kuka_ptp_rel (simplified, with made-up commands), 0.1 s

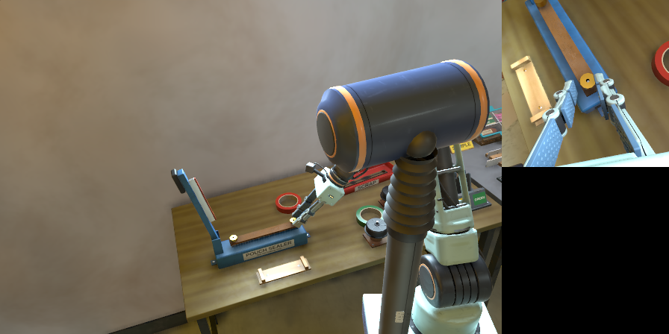R joints -10 26 12 119 59 39 57, 409 324 104, -4 64 -77, 100 7 1, 29. Torso joints 244. Base. Camera -523 267 965, 81 16 -57, 11 -99 -13

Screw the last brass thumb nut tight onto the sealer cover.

PTP_REL {A1 -0.17, A2 0.87, A3 -0.28, A4 -1.53, A5 -1.19, A6 0.96, A7 0.39}
